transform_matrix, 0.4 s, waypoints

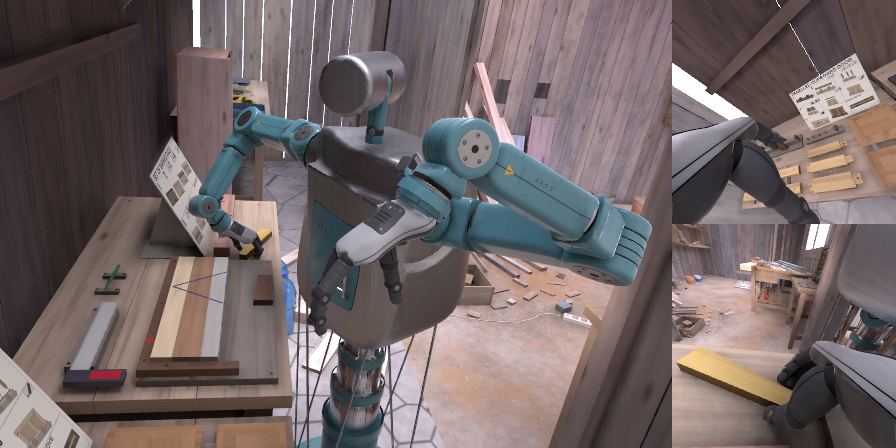R 105 -490 23, -32 -38 -87, -67 73 -7, 39, tips 15 21 125, 21 72 125, 4 76 126. L 387 435 445, 0 0 -100, -100 0 0, 96, tips 15 12 123, 21 -106 124, 4 -106 125. Base. Camera 726 848 788, -53 -74 -41, -83 54 9
right matrix: -0.663 -0.675 -0.324 0.105 -0.562 0.735 -0.380 -0.490 0.494 -0.070 -0.867 0.023; gripper: 0.039; thumb: 0.015 0.021 0.125; index: 0.021 0.072 0.125; middle: 0.004 0.076 0.126
left matrix: 0.000 -1.000 -0.002 0.387 -1.000 0.000 -0.002 0.435 0.002 0.002 -1.000 0.445; gripper: 0.096; thumb: 0.015 0.012 0.123; index: 0.021 -0.106 0.124; middle: 0.004 -0.106 0.125
base: 0.000 0.000 0.000

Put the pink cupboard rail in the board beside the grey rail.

right matrix: -0.706 -0.617 -0.347 0.105 -0.516 0.784 -0.344 -0.497 0.485 -0.064 -0.872 0.071; gripper: 0.038; index: 0.021 0.073 0.125; middle: 0.004 0.073 0.126
